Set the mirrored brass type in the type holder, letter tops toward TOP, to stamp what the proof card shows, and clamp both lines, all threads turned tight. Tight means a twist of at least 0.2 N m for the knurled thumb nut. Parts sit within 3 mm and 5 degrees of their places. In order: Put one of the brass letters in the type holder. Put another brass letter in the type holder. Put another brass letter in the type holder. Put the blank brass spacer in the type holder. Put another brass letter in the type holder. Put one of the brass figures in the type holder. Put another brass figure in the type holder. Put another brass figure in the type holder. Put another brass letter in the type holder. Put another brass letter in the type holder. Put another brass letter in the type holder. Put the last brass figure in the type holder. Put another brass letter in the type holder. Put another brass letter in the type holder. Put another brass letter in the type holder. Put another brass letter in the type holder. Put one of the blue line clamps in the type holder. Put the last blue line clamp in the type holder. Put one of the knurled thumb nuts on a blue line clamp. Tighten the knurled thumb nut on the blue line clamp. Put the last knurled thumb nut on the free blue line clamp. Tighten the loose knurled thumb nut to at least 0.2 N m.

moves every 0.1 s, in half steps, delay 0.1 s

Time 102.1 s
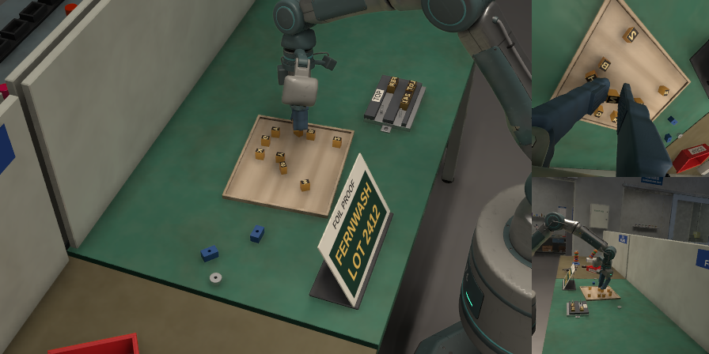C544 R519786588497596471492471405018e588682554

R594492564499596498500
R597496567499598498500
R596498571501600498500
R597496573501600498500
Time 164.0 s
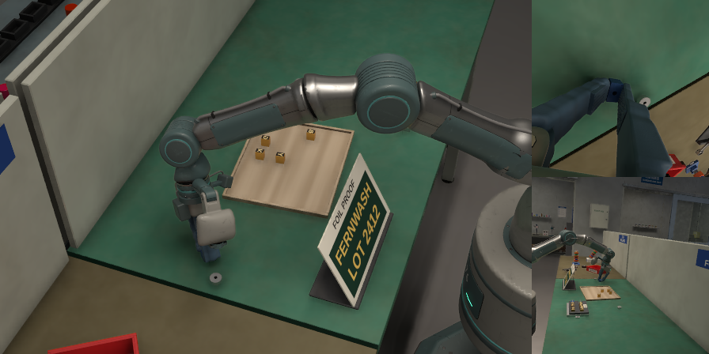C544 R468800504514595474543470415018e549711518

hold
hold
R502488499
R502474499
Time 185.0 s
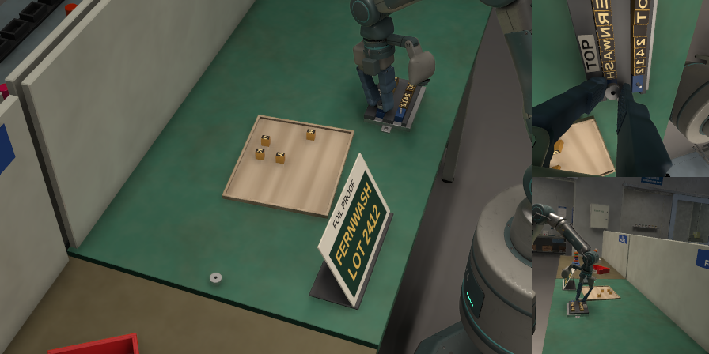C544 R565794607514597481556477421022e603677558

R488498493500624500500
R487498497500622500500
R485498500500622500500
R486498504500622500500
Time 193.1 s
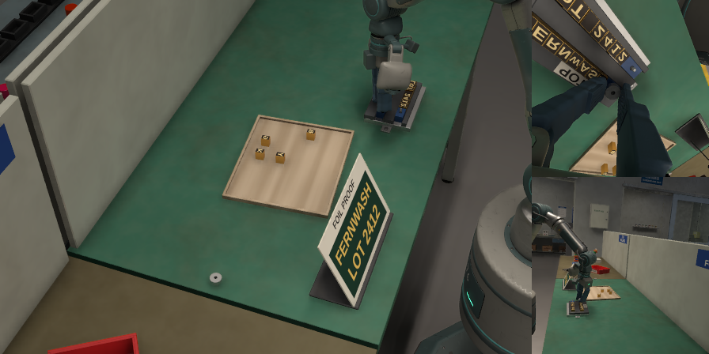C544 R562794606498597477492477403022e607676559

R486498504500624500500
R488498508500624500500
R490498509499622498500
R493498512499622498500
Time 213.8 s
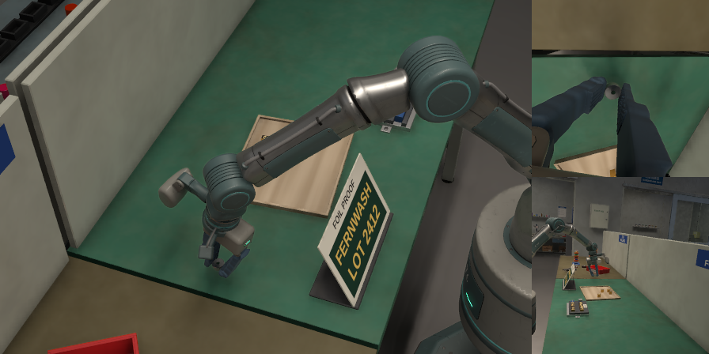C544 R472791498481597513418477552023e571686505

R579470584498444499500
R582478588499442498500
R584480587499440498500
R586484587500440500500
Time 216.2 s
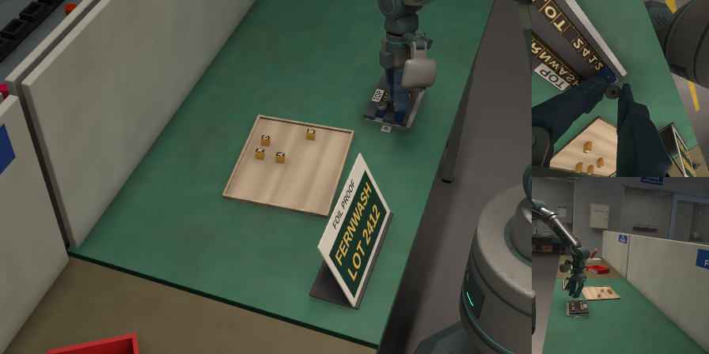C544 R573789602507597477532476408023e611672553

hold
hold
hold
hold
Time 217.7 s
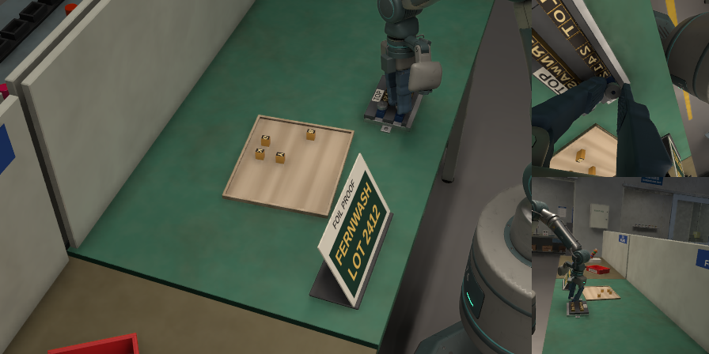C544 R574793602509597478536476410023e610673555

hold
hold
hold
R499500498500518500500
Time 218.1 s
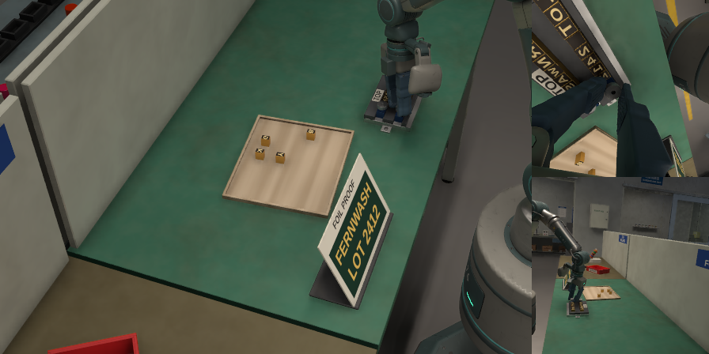C544 R574794602509597478536476410023e610673555

R495500497500540500500
R493500498502572499500
R489500499502596499500
R488500501500608500500
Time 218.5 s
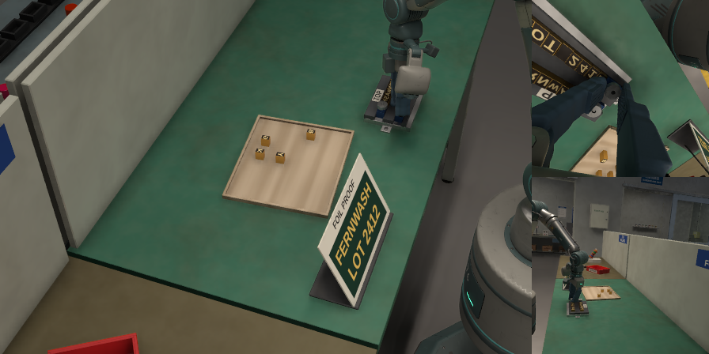C544 R572794602496597477482477404023e613672555

R488500503500610500500
R489500507499612498500
R492500508499612498500
R494500510500610500500
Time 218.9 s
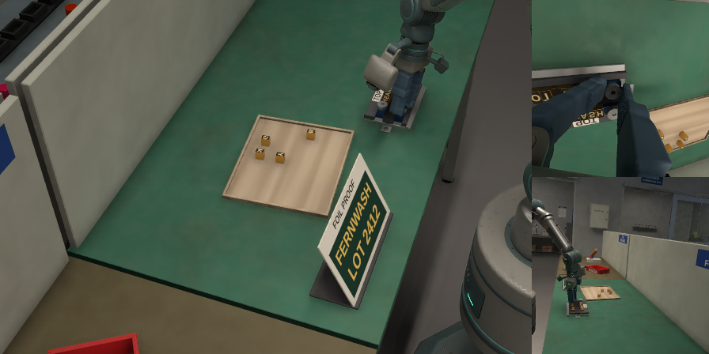C544 R570794604483597485424477439023e617670551

R497500511500610500500
R499500511500610500500
R501502510501610498500
R505502509501606498500
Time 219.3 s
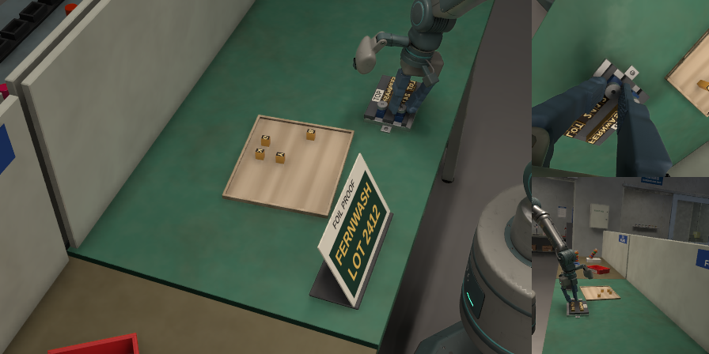C544 R570794607478597505405478520023e619667545

R506502507500600500500
R506502507500594500500
R507502504500590500500
R509500504502588499500
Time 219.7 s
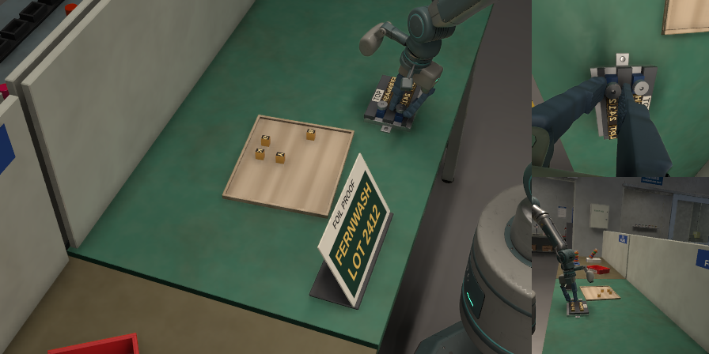C544 R571794609485597516433478570023e619666542

R509500502502588499500
R511500501502588499500
R510500499500592500500
R512500499500596500500
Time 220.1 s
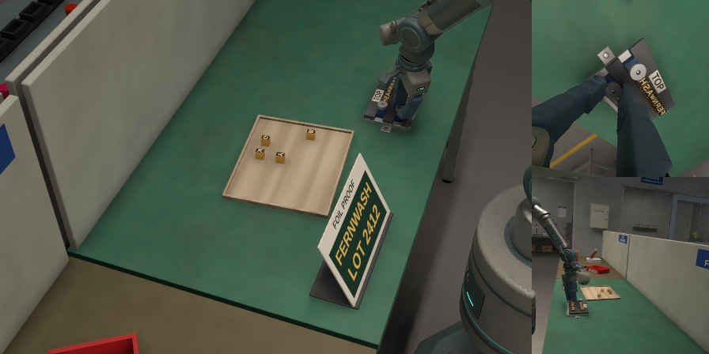C544 R573794609498597523489477597023e617666541

R510500497502588499500
R508500498501568498500
R505500497502542499500
hold
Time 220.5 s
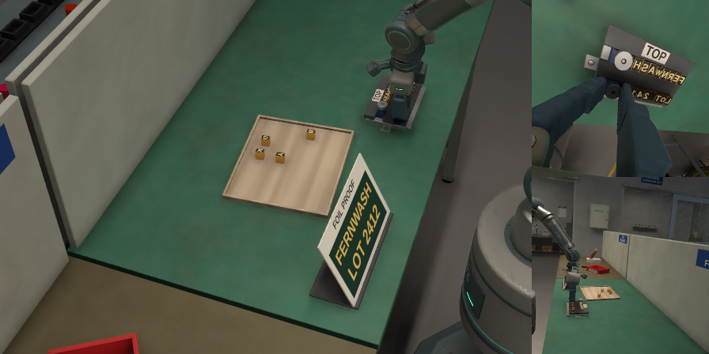C544 R575794609509597521536477590023e614667542

hold
hold
R500500500499500498510
R500500500499500498505
hold
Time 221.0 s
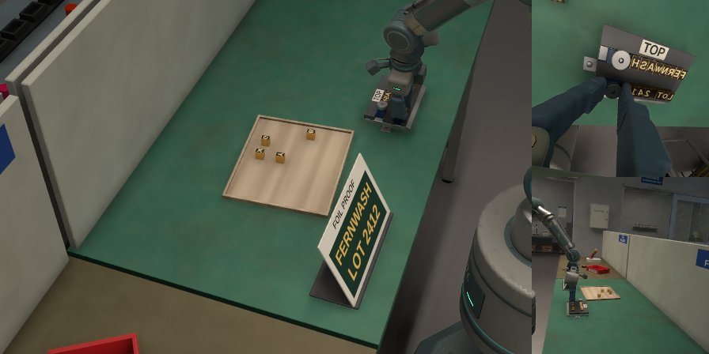C544 R575794609510597521538477590023e614667542

hold
R501496498500490500500
R500488500500476500500
R496484501501452502500
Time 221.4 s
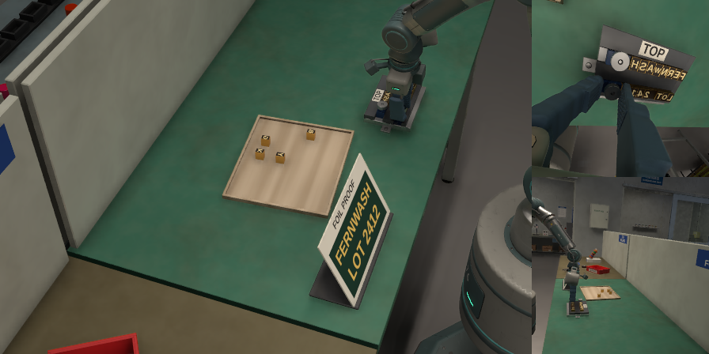C544 R574794609509597521534477591028e614667542

R490484501501422502500
R490488501500406500500
R491492498500402500500
R491496496499406502500
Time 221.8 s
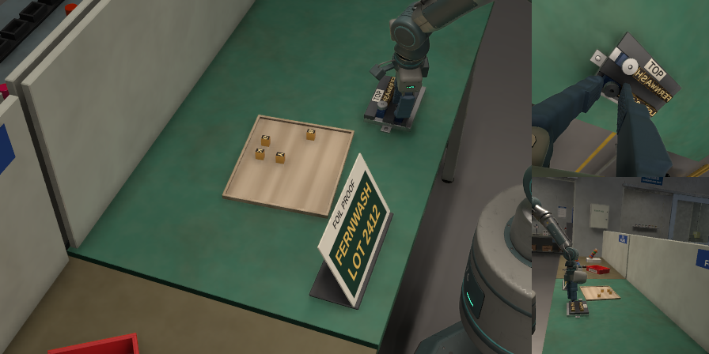C544 R572792609495597522473477594028e618665539

R490496492499408502500
R492498492501408502500
R493498489501408502500
R495498489499406502500
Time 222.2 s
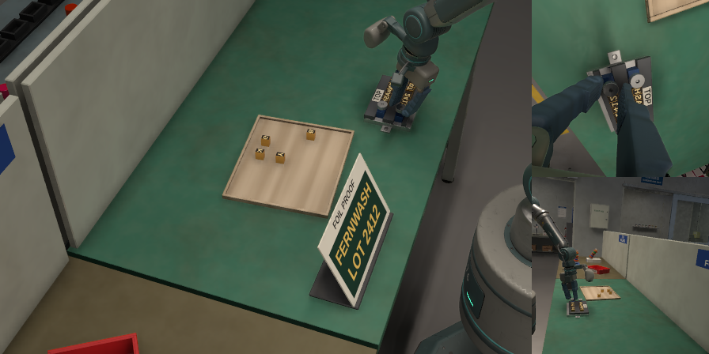C544 R570792608482597514422477558028e620665541

R496496486499402502500
R498496486501394502500
R502496483501390502500
R502498485499388502500
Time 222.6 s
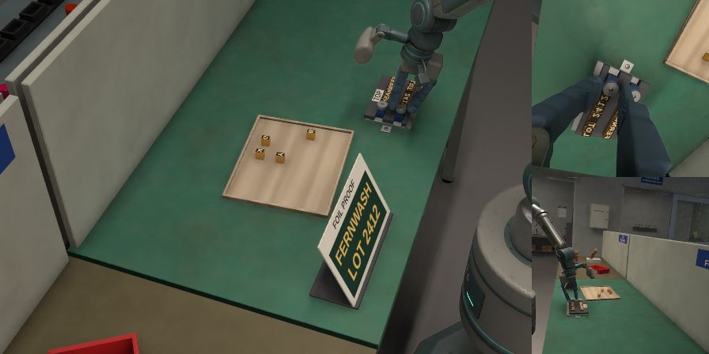C544 R569791606477597500403477499028e620667545

R507496486498388501500
R509498487498388501500
R511498487501388502500
R513498488501388502500
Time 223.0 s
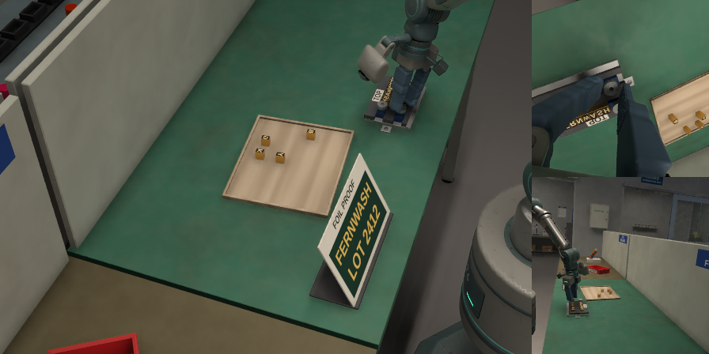C544 R571791603486597482441477423028e617669551

R514498492500388500500
R517502493498388501500
R515506496498394501500
R514508496500420500500
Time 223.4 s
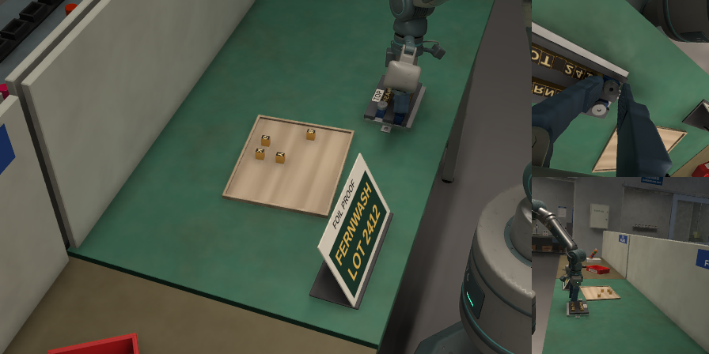C544 R574792602503597477514476404028e612672554

R508506498500450500488
R506504498500478500500
hold
hold
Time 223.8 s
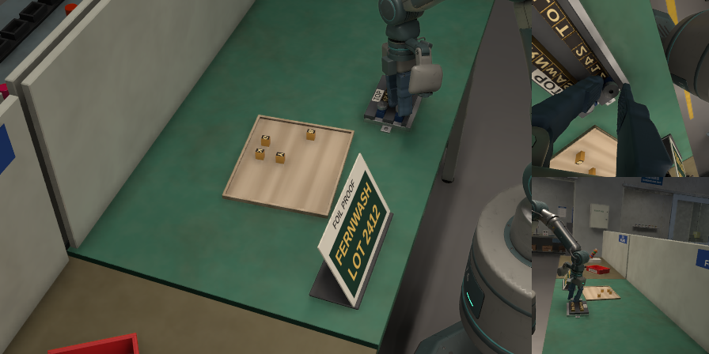C544 R574793602508597478536477410024e611673555

hold
hold
R502496493500506500500
R501498496500520500490
R497498497500542500500
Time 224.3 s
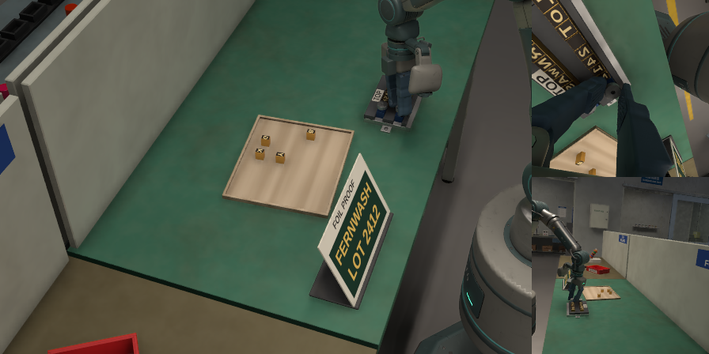C544 R574793603508597478533477409023e611672555

R493498498499574498500
R489498499499600498500
R490498501500610500500
R490498503500612500500
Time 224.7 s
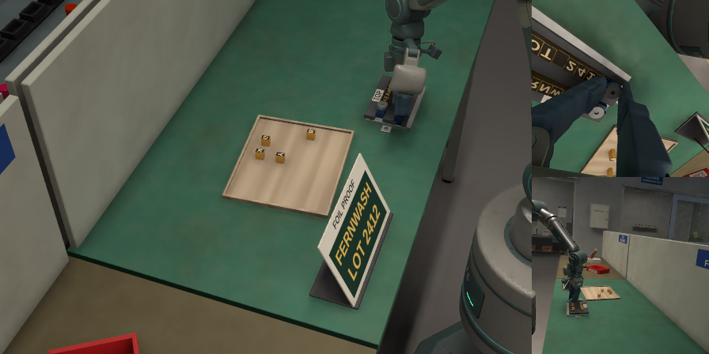C544 R572794603493597477470476407023e614671554

R491498505501610498500
R491498506501610498500
R494498508500610500500
R496498509500612500500
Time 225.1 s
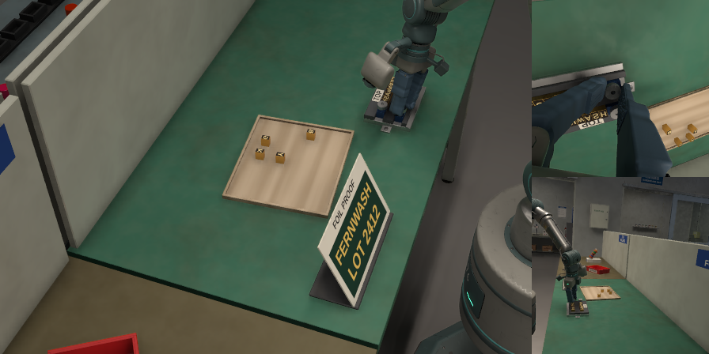C544 R570794604481597487418477448023e618668549

R499500511499612498500
R501500510499610498500
R505500509501604498500
R506502509502598499500
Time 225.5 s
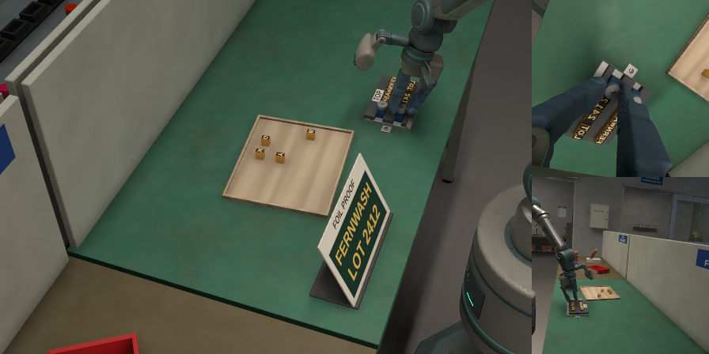C544 R570794607478597507408477531023e620666544

R506500507502592499500
R507502504500590500500
R509502504500588500500
R509502502500588500500
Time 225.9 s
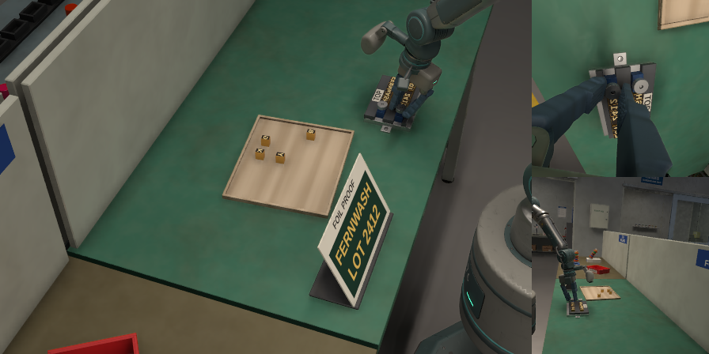C544 R571794608486597518440477576023e619665541

R511502501499588498500
R510502499499592498500
R512502499500598500500
R510500497502586499500
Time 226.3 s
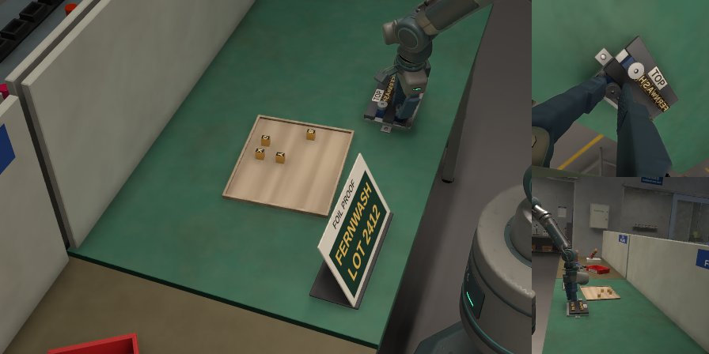C544 R573794609500597523498477597023e616666541

R508500498502566499500
R505500497500538500500
R501500498500516500500
hold
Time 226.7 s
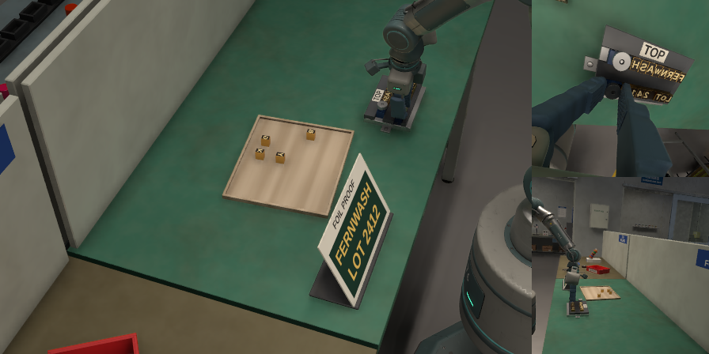C544 R574794609509597521537477590023e614667542

hold
R502500499500500500510
R502500499500500500505
hold
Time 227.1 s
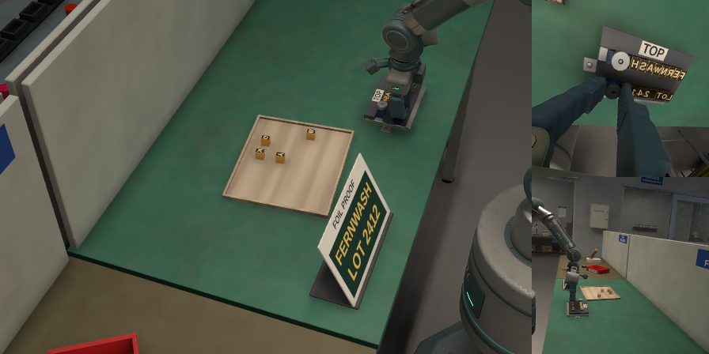C544 R574794609509597521538477589029e614667542

R501500498
R501498498500496500500
R499492498500482500500
R498488501500462500500
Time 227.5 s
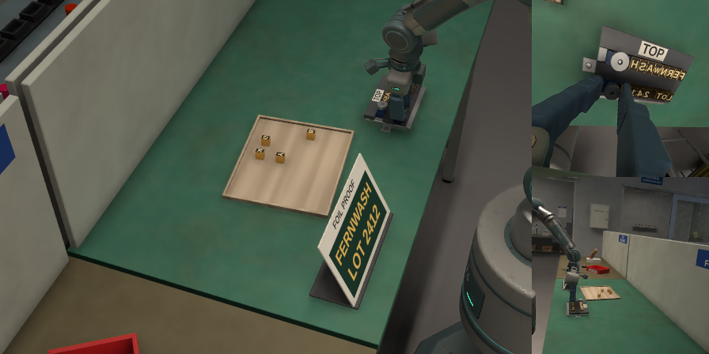C544 R574794609509597521536477590028e614667542

R494486502500434500500
R490486501501412502500
R489490499499404502500
R491494496501404502500
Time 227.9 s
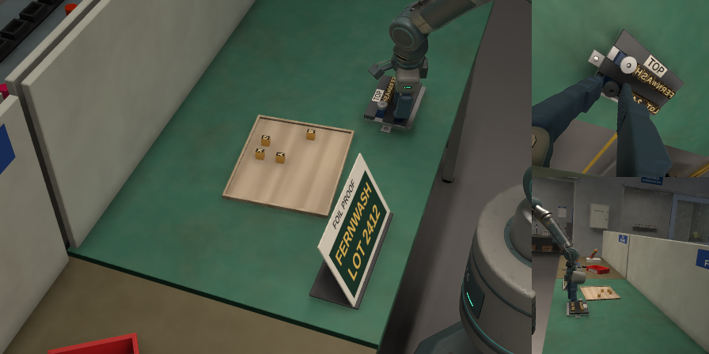C544 R572792609498597523488477597028e618665539

R490498494501406502500
R492498492501408502500
R492498492499408502500
R493496489499406502500
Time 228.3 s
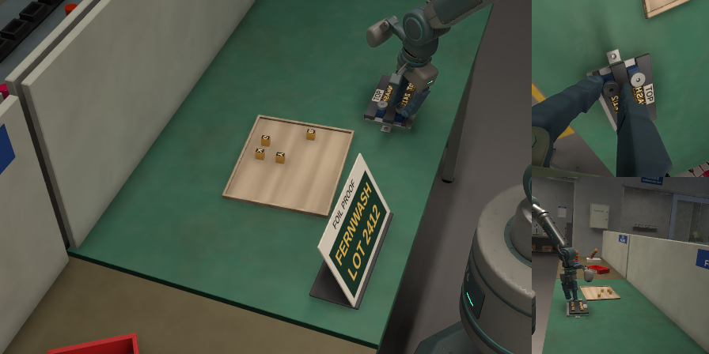C544 R570792608484597516431477569028e620665540

R494496487501404502500
R498496486501398502500
R500496485498392501500
R502498485498388501500
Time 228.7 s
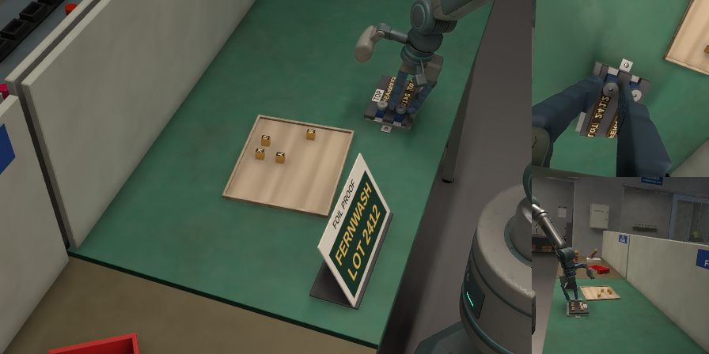C544 R569791606477597502403477507028e620667545

R504498484499388502500
R508498485499388502500
R511496487501388502500
R513498488501388502500
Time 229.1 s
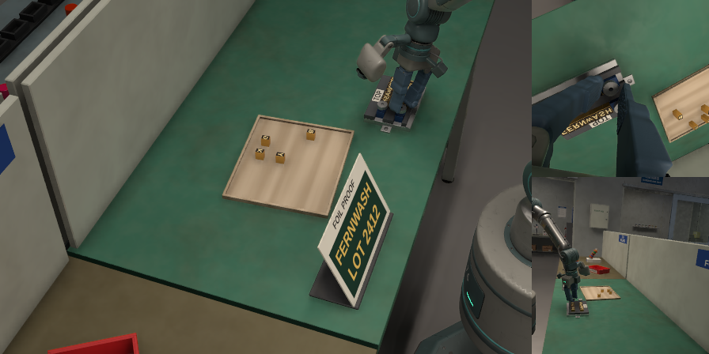C544 R570791603483597484428477435028e617669550

R514498490500388500500
R517502493500388500500
R515504496500390500500
R514508496498410501500
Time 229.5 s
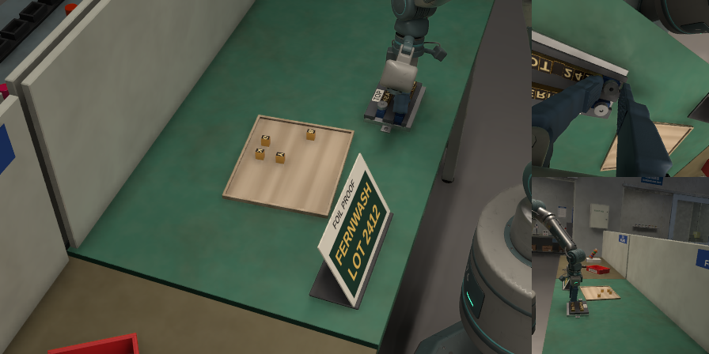C544 R573792602499597477497477403028e613672554

R510508497500438500488
R508504498500468500500
R506500498500488500500
R504498493
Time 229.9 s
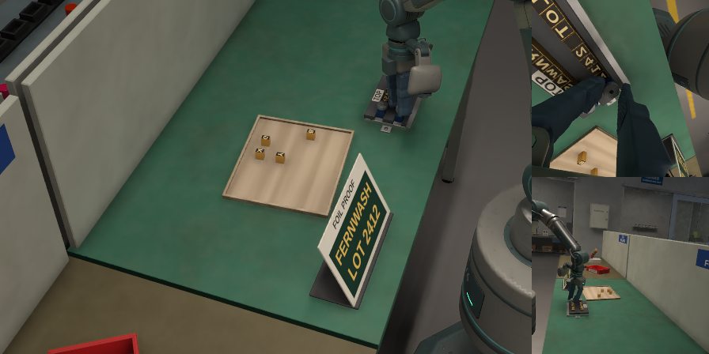C544 R574793603508597478535477409023e611672554

hold
R502498493499514498500
R499498496499534498490
R495500497500562500500
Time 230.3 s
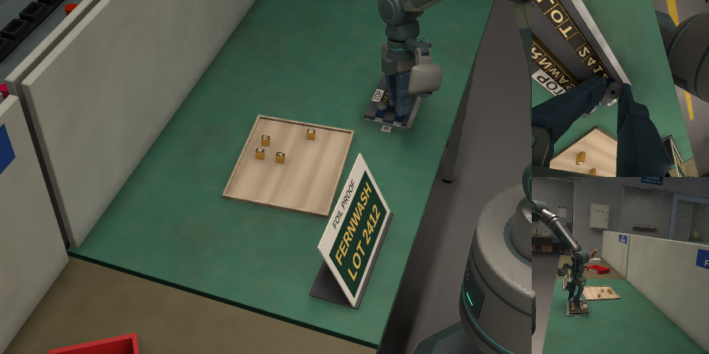C544 R574793603508597478530477408022e611673555

R491500498500590500500
R489500499500608500500
R490500501499614498500
R491500505499614498500
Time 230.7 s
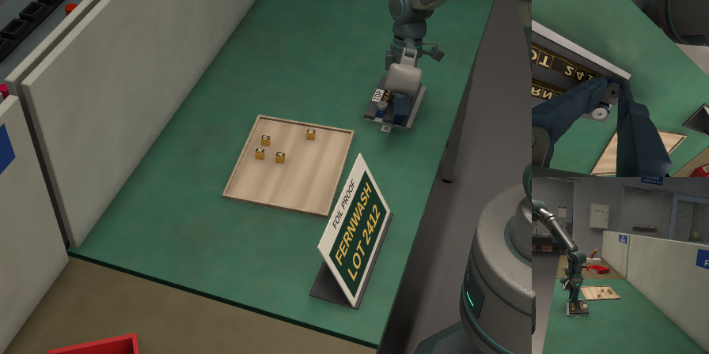C544 R572793603493597478469476408022e615671554

R491500506499612498500
R494500508501612498500
R494500510501612498500
R496500509502612499500
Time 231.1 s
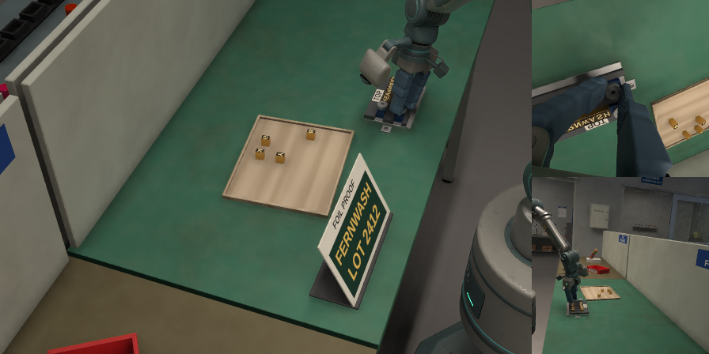C544 R570794604480597489412477458022e618668549

R501502510500612500500
R503502510500608500500
R505502509499604498500
R506502507501598498500
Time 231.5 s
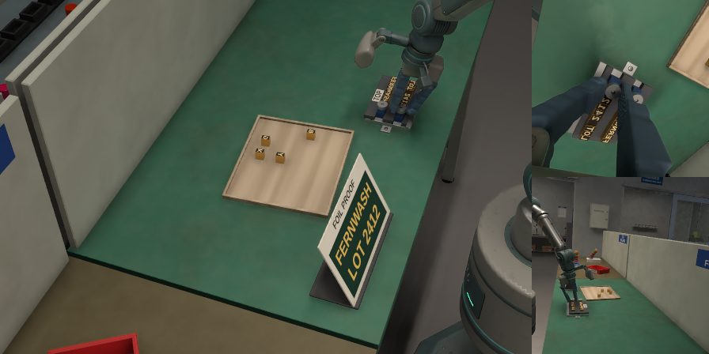C544 R570794607479597509411477539022e620666543

R508502506502594499500
R507502504500590500500
R509502504500590500500
R509502502500590500500
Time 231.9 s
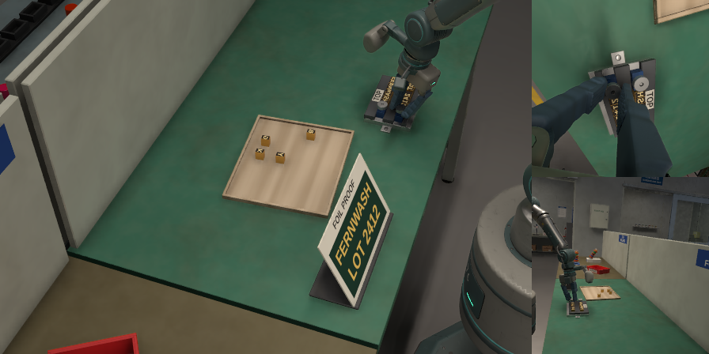C544 R571794609488597519446478581022e618666541

R511502501502592499500
R510502499502596499500
R512502499502594499500
R510502497502576499500
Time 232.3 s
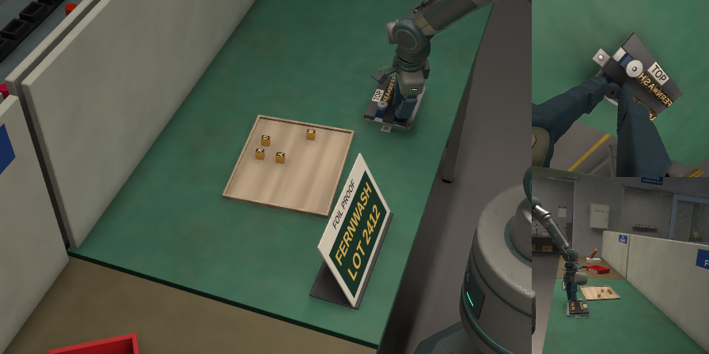C544 R573794609503597523508477597022e615667541

R506502498502552499500
R504502499502526499500
hold
hold
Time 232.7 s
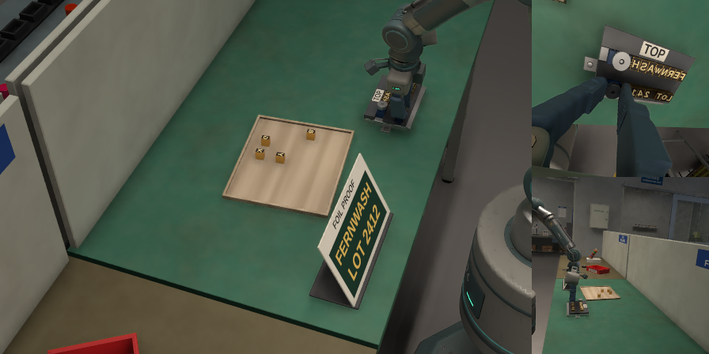C544 R574794609510597521537477590022e613667542

R500502500502500501510
R500502500502500501505
hold
R502502499500502500500
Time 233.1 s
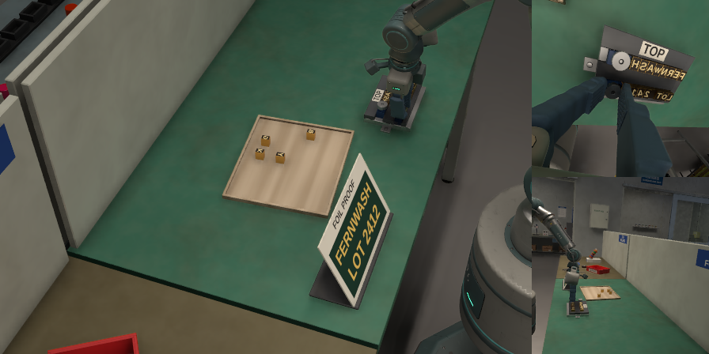C544 R574794609509597521537477590027e613667542

hold
R501494498500490500500
R500488500500472500500
R496484501501446502500
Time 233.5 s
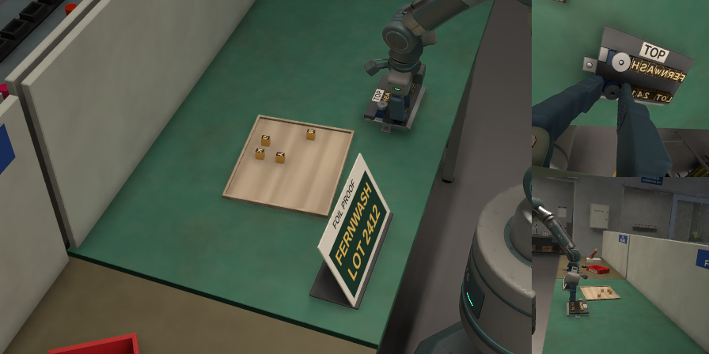C544 R574793609508597522530477593027e614667542

R492486502501420502500
R489490499501404502500
R489494497500404500500
R489496497501406502500
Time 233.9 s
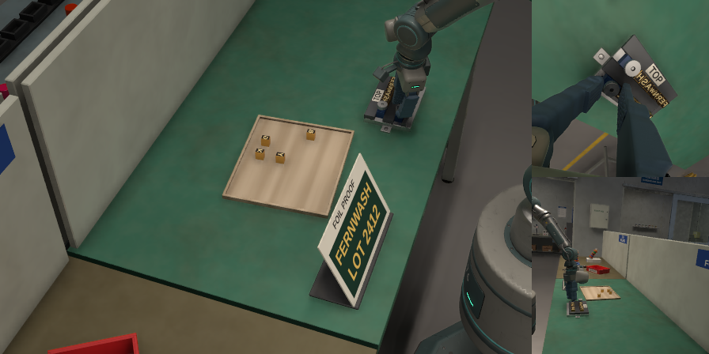C544 R572792609494597522470477593027e618665539

R490496492499408502500
R494496491499408502500
R495498489499408502500
R495498489501404502500
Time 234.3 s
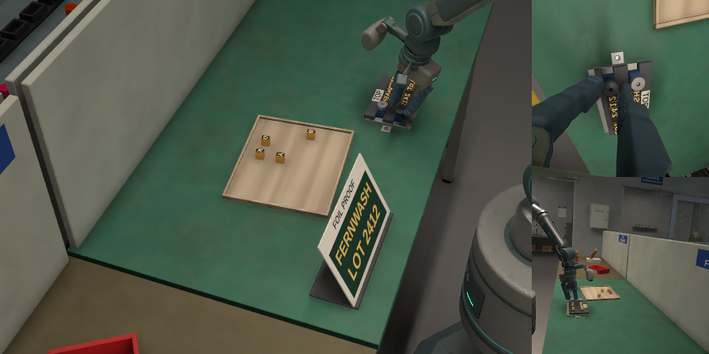C544 R570792608481597513420477555027e620665541

R496498486501400502500
R498496486501394502500
R502496485498390501500
R504496484498388501500
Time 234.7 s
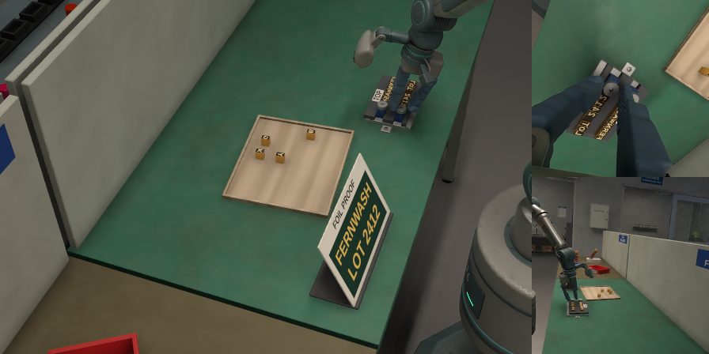C544 R569791605478597494406477476027e620667546

R506498484499388502500
R508498485499388502500
R511498489501388502500
R514498490500388500500
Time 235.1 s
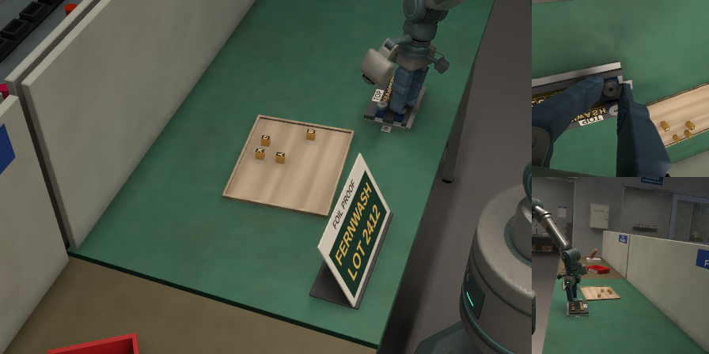C544 R571791603487597481444477421027e616670551

R516500491500388500500
R517504493498388501500
R515508496498400501500
R512508499500426500500
